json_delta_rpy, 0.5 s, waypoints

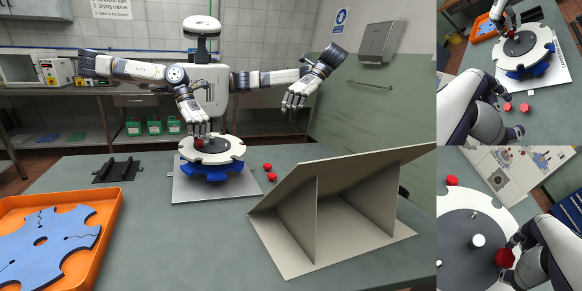R 538 -45 141, 0 1 -100, 86 51 0, 16, tips 13 25 124, 15 68 126, 6 45 63, -10 43 56, -22 42 51. L 485 302 225, -16 -6 -99, -36 93 0, 26, tips 15 -18 124, 15 -75 126, 7 -43 74, -10 -40 66, -21 -40 59. Base. Camera 1157 -86 420, -89 15 -44, 15 99 3

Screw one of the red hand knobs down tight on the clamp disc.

{"right": {"position": {"x": -0.5, "y": -0.3, "z": 0.7}, "rotation": {"roll": 0.0, "pitch": 0.0, "yaw": -18.1}, "grip": 0.01, "thumb": {"thumb_x": 9.0, "thumb_y": 16.1, "thumb_z": -4.1}, "index": {"index_x": 2.0, "index_y": -16.9, "index_z": -5.4}, "middle": {"middle_x": 0.0, "middle_y": -0.1, "middle_z": 0.5}, "ring": {"ring_x": -0.3, "ring_y": -0.1, "ring_z": 0.1}, "little": {"little_x": 0.5, "little_y": -0.6, "little_z": 0.0}}, "left": {"position": {"x": -0.2, "y": -0.5, "z": 0.2}, "thumb": {"thumb_x": -0.3, "thumb_y": 0.4, "thumb_z": 0.0}, "index": {"index_x": -0.1, "index_y": -0.2, "index_z": 0.1}, "middle": {"middle_x": 0.0, "middle_y": 0.0, "middle_z": 0.1}, "ring": {"ring_x": -0.1, "ring_y": -0.2, "ring_z": -0.5}, "little": {"little_x": -0.6, "little_y": 0.2, "little_z": -0.6}}, "base": {"forward": 0.0, "left": -0.1, "turn_left": 0.0}}
